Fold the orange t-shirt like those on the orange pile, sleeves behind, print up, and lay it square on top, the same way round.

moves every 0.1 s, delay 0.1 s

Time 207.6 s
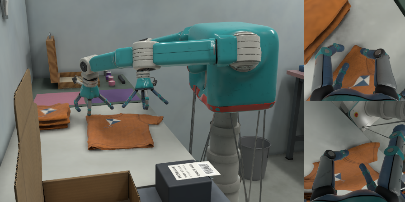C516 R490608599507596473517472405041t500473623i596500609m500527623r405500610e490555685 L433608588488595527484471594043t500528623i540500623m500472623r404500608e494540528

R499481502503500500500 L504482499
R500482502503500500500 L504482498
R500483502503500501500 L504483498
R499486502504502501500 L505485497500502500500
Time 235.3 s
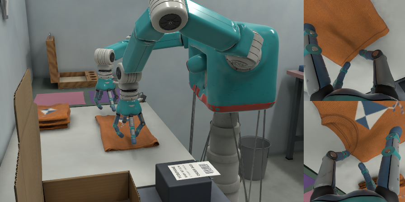C516 R448607596500600500411500455033t500477624i592500612m500523623r407500611e481547661 L480607516499600500597501524034t500524623i596500608m500477623r408500612e509503473

hold
R501500500
hold
hold
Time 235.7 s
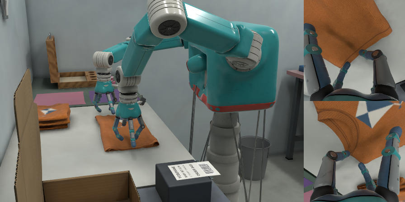C516 R447609597500600500412500452033t500477624i592500612m500523623r407500611e481548660 L480609516500600500597500524034t500524623i596500608m500477623r408500612e508505472

R501501500 L501502500
R501505500 L501506500
R501507501 L501507500
R501507501 L501507500
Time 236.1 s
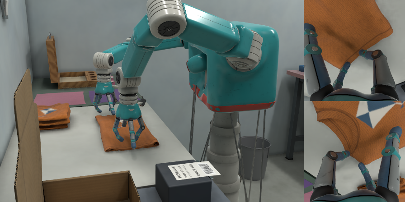C516 R447611597500600500412500452033t500477624i592500612m500523623r407500611e481549660 L480610516500600500597501524034t500524623i596500608m500477623r408500612e508506472

R501506501 L502507500
R501506501 L502506500
R500504501 L501504500
R500502500 L500503501
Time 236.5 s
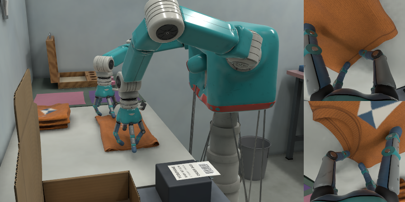C516 R447614597500600500412500452033t500477624i592500612m500523623r407500611e481551660 L480614516500600500597500524034t500524623i596500608m500477623r408500612e507509472

R501501500 L500502500
R501502500 L501502500
R501502500 L501502500
R501502500 L501502500
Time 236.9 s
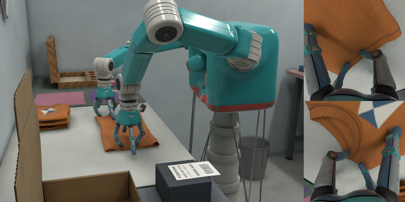C516 R447616597500600500412500452033t500477624i592500612m500523623r407500611e481552660 L480616516500600500597500524034t500524623i596500608m500477623r408500612e506510473

hold
Lt500501500
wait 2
Rt500505500m500495500 Lt500496500m500504500
hold
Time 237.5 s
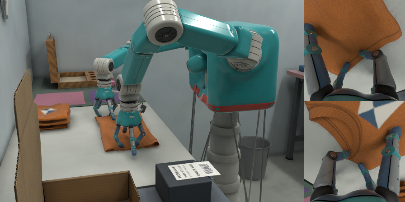C516 R447616597500600500412500452033t500477623i592500612m500523623r407500611e481552660 L480616516500600500597500524033t500523623i596500608m500477623r408500612e506510473

Rt500505500m500495500 Lm500504500
Rt500505500m500495500 Lt500496500m500504500
Rt500505500m500495500 Lm500504501
Rt500505500 Lt500497501m500504501
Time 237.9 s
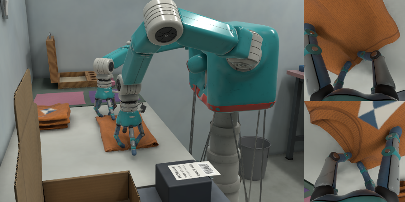C516 R447616597500600500412499452021t500483623i592500612m500518623r407500611e481552660 L480616516500600500597500524025t500518622i596500608m500481623r408500612e506510473

Rt500505500m500496500 Lt500497501m500505500
Rt500504500m500496500 Lt500496501m500505500
Rt500504500m500496500 Lt500496500m500505500
Rt500504500m500496500 Lt500495500m500505500
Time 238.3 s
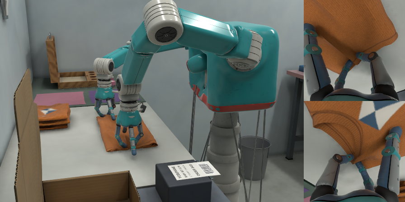C516 R447616597500600500412499452010t500490623i592500612m500512623r407500611e481552660 L480616516499600500597501524015t500514623i596500608m500486623r408500612e506510473

Rt500504500m500496500 Lt500495500m500505500
Rt500504500m500496500 Lt500496500m500505500
Rt500505500m500496500 Lt500496500m500505500
Rt500505500m500495500 Lt500495500m500506500
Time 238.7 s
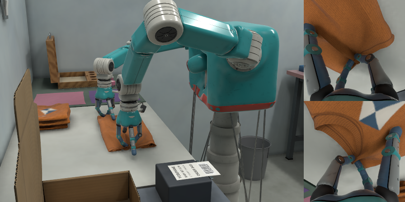C516 R447616597499600500412499452003t500493623i592500612m500509623r407500611e481552660 L480616516499600500597501524005t500509623i596500608m500491623r408500612e506510473

Rt500507496m500491495 Lt500495500m500507500
Rt500518488i501500499m500475483r499500499 Lt500494497m500509495
Rt500528478i499500501m500463468r502500501 Lt500482488i497500503m500526482r498500499
Rt500530475i496500503m500462464r504500503 Lt500472479i495500504m500537467r501500501
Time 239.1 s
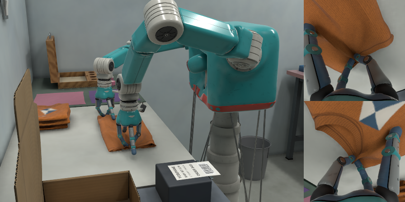C516 R447616597499600500412499452001t500494624i592500612m500509624r407500612e481552660 L480615516499600500597501524001t500508625i596500608m500493625r408500612e506510473

Rt500529476i496500503r504500503 Lt500469476i495500504m500539462r504500503
Ri496500503m500462465r503500502 Li495500504m500539462r506500504
Ri495500503 Lt500470476i495500504r506500504
Li495500504r506500504
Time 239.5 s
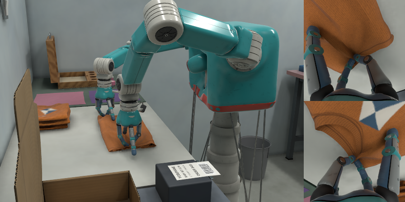C516 R447616597499600500412499452000t500495624i588500615m500508623r414500617e481552660 L480616516499600500597501524000t500506624i591500612m500494624r411500614e506510473

Rr499500499 Li494500504r506500504
Ri496500503 Li494500504r506500503
Ri495500503 Li494500504r505500503
Ri496500502r497500498 Li494500503r504500502
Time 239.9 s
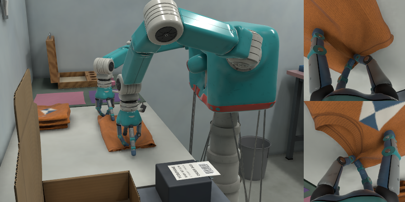C516 R447616597499600500412499452000t500494624i584500618m500508623r418500620e481552660 L480616516499600500597501524000t500506624i585500617m500494624r418500619e506510473

Ri499500500 Li496500502r504500502
Ri499500500
Ri497500501 Li497500501r503500501
Ri496500502
Ri496500502 Li497500502r502500501
Ri496500502 Li497500501
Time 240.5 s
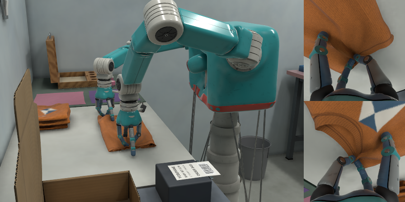C516 R447616597499600500412499452000t500494624i579500620m500508623r418500620e481552660 L480616516499600500597501524000t500506624i577500621m500494624r424500622e506510473

Li498500501
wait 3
R503498501 L501499499
R504495501 L502496500
R505491501500501500500 L503493500
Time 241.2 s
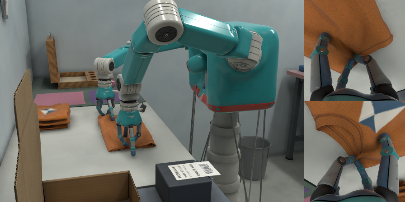C516 R448615597500600500412500452000t500494624i577500621m500508623r418500619e481552660 L480615516500600500597500524000t500507624i576500622m500494624r425500622e506510473

R506487501 L503491501
R507485501500501500500 L504489501
R507485501 L504489501
R507485501 L503488501
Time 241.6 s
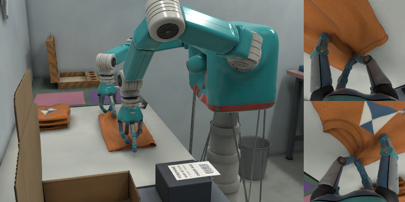C516 R450610597500600500411500453000t500494624i576500622m500508623r418500619e481550662 L482612517500600500597501524000t500507624i576500622m500494624r425500622e507508472

R508485501500501500500 L503488501
R507486502e499490504 L504489501
R506488502 L503490501
R506489501 L502492500
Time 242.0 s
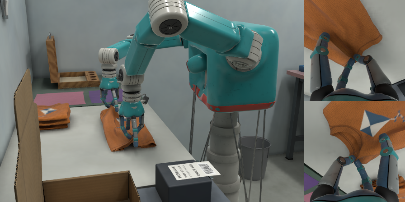C516 R453605598500600500411500454000t500494624i576500622m500508623r418500619e481547664 L483608517499600500597501524000t500507624i576500622m500494624r425500622e509505471

R505491500500501500500 L503493500
R503494500
hold
hold
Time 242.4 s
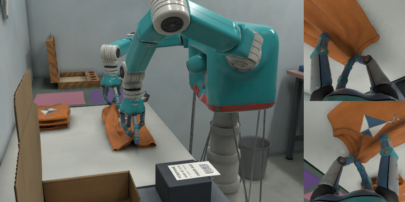C516 R454602598500600500411500455000t500494624i576500622m500508623r417500619e481545665 L483606517499600500597501524000t500507624i576500622m500494624r425500622e510503470

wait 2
R503496500 L501497500
R505493501 L502495501
R506490502500501500500 L503493501
R508489502 L503492501e502494502
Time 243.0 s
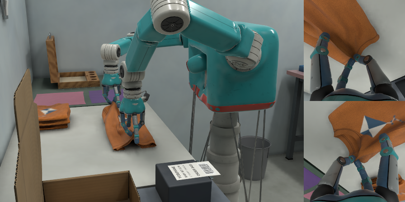C516 R455601598500600500411500455000t500494624i576500622m500508623r417500619e481544666 L483605517500600500597500524000t500507624i576500622m500494624r425500622e510503470

R508488502501501500500 L503492501
R509487502 L504492501
R510486502500501500500 L504491501
R511486502 L504490501
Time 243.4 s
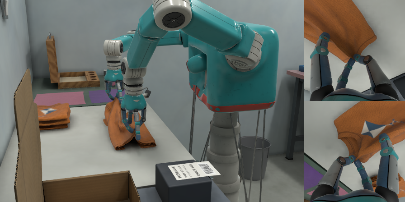C516 R458596599500600500410500456000t500494624i576500622m500508623r417500619e481542667 L485602517500600499597501524000t500507624i576500622m500494624r425500622e512500470

R512486502500501500500 L504489501
R512486502500502500500 L504490501
R512486503 L505490501
R513487503 L505490501
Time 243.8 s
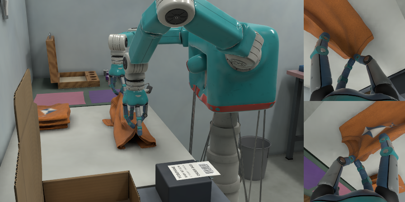C516 R463591600500600500409500458000t500494624i576500622m500508623r417500619e482539669 L486598518499600499597501524000t500507624i576500622m500494624r425500622e514498470

R513487503500501500500 L504489501
R512488503 L504490501
R512489503500501499500 L504491501
R512489503 L504491501
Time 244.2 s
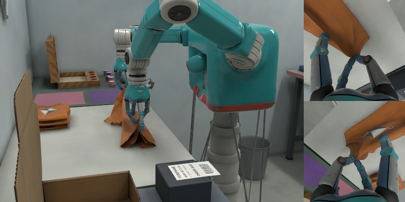C516 R468585601500600500409500460000t500494624i576500622m500508623r417500619e482537672 L488594518499600500597501524000t500507624i576500622m500494624r425500622e516496469

R511490503500501500500 L503491501
R510491503 L503492501
R509492502500501500500 L503494501
R507494502 L502495501
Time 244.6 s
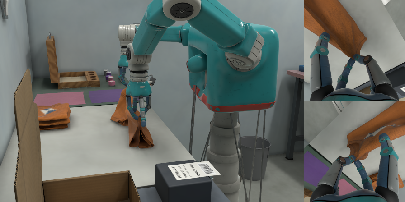C516 R473582602500600500408500461000t500494624i576500622m500508623r417500619e483535673 L489591519499600499597501524000t500507624i576500622m500494624r425500622e517494468

R505496501
L501498500501500500500
L501498500
hold
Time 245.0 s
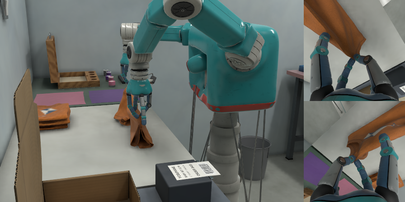C516 R475580603500600500408500461000t500494624i576500622m500508623r417500619e483534674 L489590519500600500597500524000t500507624i576500622m500494624r425500622e518494467

hold
hold
hold
hold
hold
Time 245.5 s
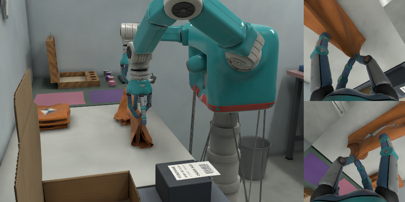C516 R475580602500600500408500461000t500494624i576500622m500508623r417500619e483534674 L489590519500600500597500524000t500507624i576500622m500494624r425500622e518494467

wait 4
R503497501500501500500 L502498500
R505495501501502499500 L502498500500501500500
R506494501501503498500 L502498500
R507494501501504498500 L502497500500502500500
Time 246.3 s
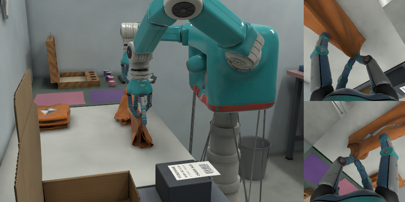C516 R475580603501600500407501463000t500494624i576500622m500508623r417500619e483534674 L489590519500600500597500524000t500507624i576500622m500494624r425500622e518494467

R508494502501504498500 L503497500
R509493502501504498500 L503497500500502500500
R510492502501505497500 L503497500500503500500
R509492502501505497500 L503497500e501496503
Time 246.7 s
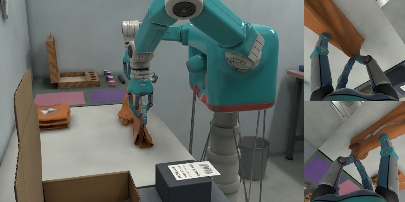C516 R479577603504600502405504468000t500494624i576500622m500508623r417500619e483532674 L490589519500600500598500521000t500507624i576500622m500494624r425500622e519493467

R509493502501505497500 L502497501500502500500e501496502
R509493502501504498500 L503497501499503500500
R508493502501504498500 L503497500
R508493502501504498500 L502497500500502500500
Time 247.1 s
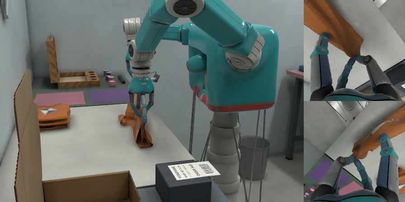C516 R482575604508600503404509475000t500494624i576500622m500508623r417500619e483531674 L491589519500600500599500517000t500507624i576500622m500494624r425500622e519492467

R507494502501503498500 L502498500
R505495501500503498500 L502498500500501500500
L502498500
hold
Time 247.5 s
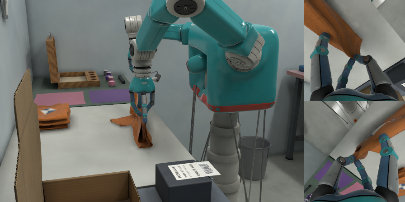C516 R485573605511599503403512480000t500494624i576500622m500508623r417500619e483530674 L492588519500600500599500515000t500507624i576500622m500494624r425500622e520492467

R501499500
hold
hold
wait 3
R504500501
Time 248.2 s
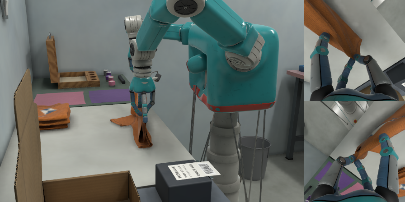C516 R485573605512599503403512481000t500494624i576500622m500508623r417500619e483530674 L492588519500600500599500515000t500507624i576500622m500494624r425500622e520492467

R507501501
R508501501501500499500 L501499500
R507501501
R506501500500501499500 L500500500
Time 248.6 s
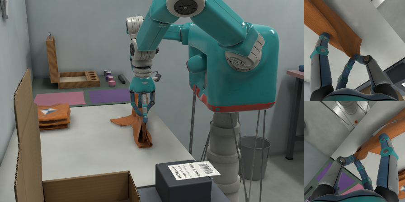C516 R488573605513599503403513481000t500494624i576500622m500508623r417500619e483530674 L492588519500600500599500515000t500507624i576500622m500494624r425500622e520492467

R505502500500501498500
R504502501
R503501500501500498500 L500499500
R500501500 L500500500
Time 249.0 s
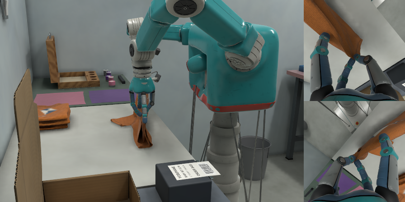C516 R489575605515599504403515482000t500494624i576500622m500508623r417500619e483531675 L491588519500600500599500515000t500507624i576500622m500494624r425500622e519492467

R496501500500499499500 L500500500500500499500
R492501499500498498500 L499500499501499499500
R489501499500498498500 L499500499501499499500
R487501498500498498500 L499501499500499499500
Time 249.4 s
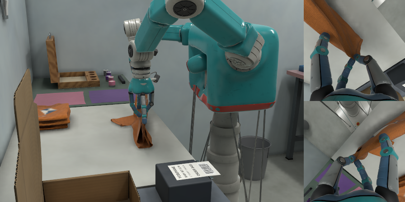C516 R487576605518598504404518480000t500494624i576500622m500508623r417500619e483532674 L491589519501600501599499516000t500507624i576500622m500494624r425500622e519493467

R487501498 L498500500500499499500
R487501498500498499500 L498500500500499498500
R487501498500497499500 L498501499501499498500
R488502498 L497501499501499498500
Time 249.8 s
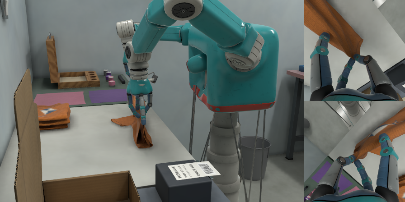C516 R481577604520598505405520477000t500494624i576500622m500508623r417500619e482533672 L490590519504600501598496517000t500507624i576500622m500494624r425500622e518494467

R488502498500498500500 L497501499
R488502498500497500500 L498501499500500498500
R488502498499498499500 L497501499500499498500
R489503498499498499500 L497502499500499498500
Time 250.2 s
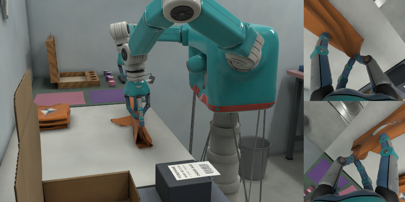C516 R475578603520598506406521473000t500494624i576500622m500508623r417500619e482534670 L488591518507600502598493518000t500507624i576500622m500494624r425500622e517496467

R490504498 L497502499
R491505498500498500500 L496501499500500499500
R491506498 L496501499501499499500
R491507499500499501500 L496502499
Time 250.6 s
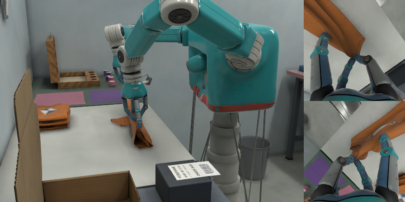C516 R470581602521598506407522471000t500494624i576500622m500508623r417500619e481536668 L486592518509600502598491519000t500507624i576500622m500494624r425500622e516497467

R492507499499498501500 L496502498500500499500
R493507498 L497502499500500499500
R494507498500499500500 L496502499
R494506499500499500500 L497502499
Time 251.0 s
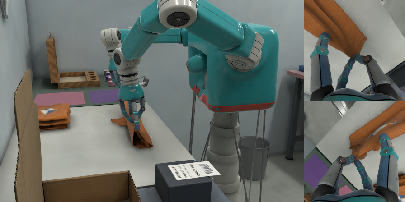C516 R466585602521598505408521469000t500494624i576500622m500508623r417500619e481538667 L485594517510599503598489519000t500507624i576500622m500494624r425500622e515499467

R495506499 L497501499500499499500
R496506499500499500500 L497501499
R496505499 L498501499
L499500499
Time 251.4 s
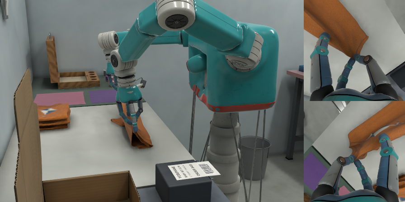C516 R464588601521598506408522467000t500494624i576500622m500508623r417500619e480539665 L483595517511599503597488520000t500507624i576500622m500494624r425500622e514501468

hold
hold
hold
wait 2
R498502499499499500500 L499500500
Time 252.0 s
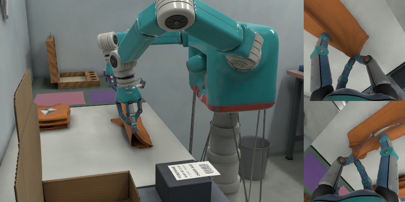C516 R463588601521598506408522467000t500494624i576500622m500508623r417500619e480540665 L482595517511599503597488520000t500507624i576500622m500494624r425500622e513501468

R495505499 L497501499
R493507498500499500500 L496503499
R493507498500499501500 L496503499
R493508498 L495504498500499501500
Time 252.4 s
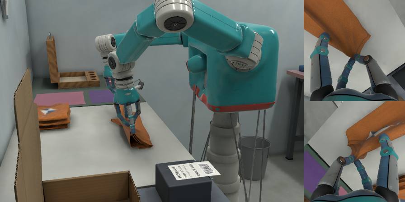C516 R461591601521598505409521466000t500494624i576500622m500508623r417500619e480541664 L481596516511599503597488520000t500507624i576500622m500494624r425500622e513502468

R492509498499498501500 L495505498
R490510497 L496506499
R490511497 L496506499499500501500e496502504
R491511497500498501500 L497507499499499501500e496501505
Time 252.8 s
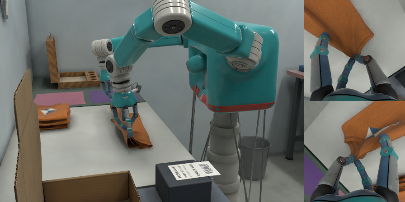C516 R457596600520598505409520464000t500494624i576500622m500508623r417500619e480543661 L478599516510599503597489521000t500507624i576500622m500494624r425500622e511504468

R491511497 L499507500500499501500
R491512497499498502500 L501508500500499502500
R491512497499498502500 L501508500499499503500
R492512498499498502500 L501508500499499503500
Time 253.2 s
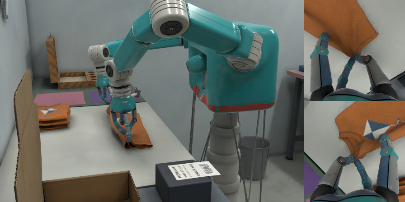C516 R452602598518598505410518461000t500494624i576500622m500508623r417500619e480546658 L478603515508600502597492523000t500507624i576500622m500494624r425500622e510505470

R493511497499497502500 L501509501499499503500
R494510497499498503500e500502496 L501509500499500503500
R496509498499498503500 L501508500500500503500
R497508499 L502507500500499503500
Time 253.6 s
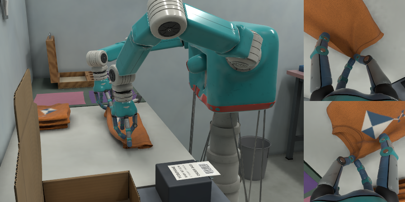C516 R449607597514599504411515458000t500494624i576500622m500508623r417500619e480548656 L477608515504600501597496524000t500507624i576500622m500494624r425500622e508506471

R499508499499499502500 L503507501
R500506499499499503500 L503507501499500501500
R500505500499499502500 L503506501
R500504500499499502500 L503504500500500501500
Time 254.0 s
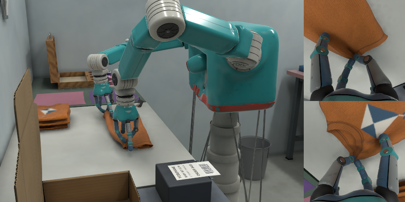C516 R448611597511599503411511456000t500494624i576500622m500508623r417500619e480549656 L478611516501600500597499524000t500507624i576500622m500494624r425500622e507507472

R500503499 L503503500500500502500
hold
R501499500
L501499500
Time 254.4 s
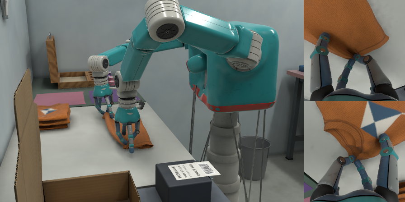C516 R447613597510599503411510455000t500494624i576500622m500508623r417500619e480550656 L479613516500600500597500524000t500507624i576500622m500494624r425500622e507508472

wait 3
Rt500526479i502500499m500466470r497500498 L500499500t500474479i502500499m500535468r498500499
R500499500500500501500t500508492i510500495m500485488r496500497 Lt500492491i510500495m500515486r490500494
Rt500484499i514500492m500511499r491500494 L499499500t500514498i512500494m500487498r484500490
R500499500t500479499i514500491m500522500 L499500500t500520500i514500491m500476500r486500492
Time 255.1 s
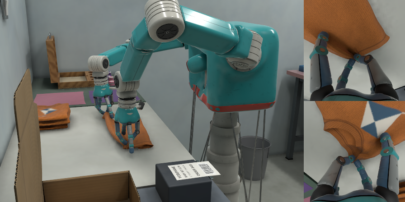C516 R447613597509600503411509455001t500493623i581500620m500507622r416500618e481550656 L479613516500600500597500524000t500508623i581500620m500494622r420500620e507508472

Rt500476500i510500493m500526502r492500494 L499500499t500524501i510500493m500472502r489500492
R500499499t500486500i509500493m500518502r495500496 L499499499t500514501m500482502r492500494
Rt500495500m500507500 L499499500t500505500i505500496m500493500
R500498500499500501500m500501500r497500497 L499499500
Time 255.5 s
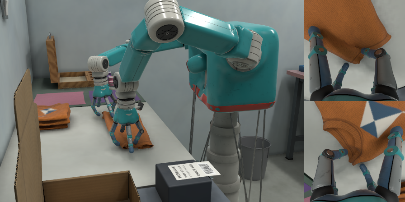C516 R447613597509600503411509455047t500470623i594500611m500530623r410500614e480550656 L478613515500600500597500524047t500530623i592500613m500470623r407500611e507508472

R499498500 L499499500t500499500i503500497
R499499500r496500497 L499499500i503500497
Rt500501500
R500499500 L500500499r499500499
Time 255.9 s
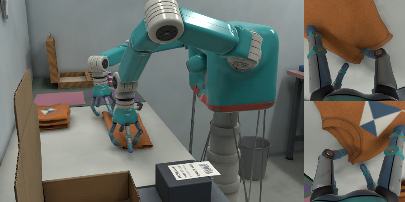C516 R446613596508600502411508455046t500470623i596500609m500530623r409500613e481550656 L477614515500600500597500525046t500530623i593500611m500470623r405500609e506509472

R500499500500500501500r497500497 L499500500
R500498500r497500497 L499498500
R499492500r497500497 L499491500500501500500
R498486500500499500500 L499484500500502500500
